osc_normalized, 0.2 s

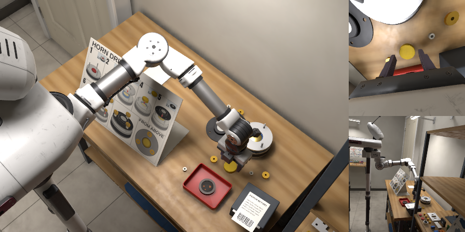R 641 -342 843, 1 1 -100, 2 -100 -1, 59. Base. Camera 62 -655 2195, 36 37 -85, 70 -72 -1

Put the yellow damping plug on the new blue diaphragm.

[-0.002, -0.002, -0.017, 0.000, 0.000, 0.000, -0.07, 0.000, 0.000, 0.000]
